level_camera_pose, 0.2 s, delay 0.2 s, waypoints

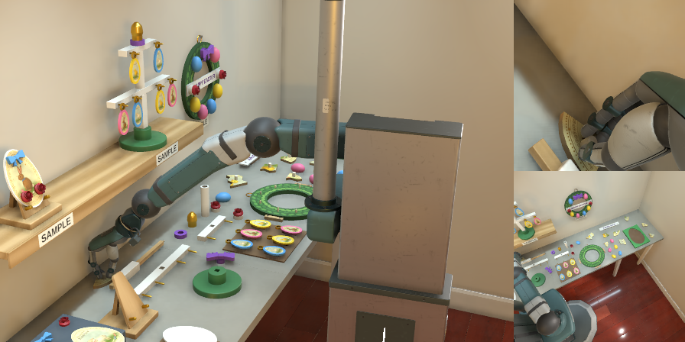R -398 1019 1734, -4 100 0, -99 -4 12, 5, tips 15 36 125, 24 55 126, 6 55 127. Base. Camera 1046, 0 39 92, 100 -1 0
R401755683496600500401496512005t500500500i500500500m500500500 B500500500

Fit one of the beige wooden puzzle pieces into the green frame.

R401753684492600501401492512000t500507498i499499499m500499499
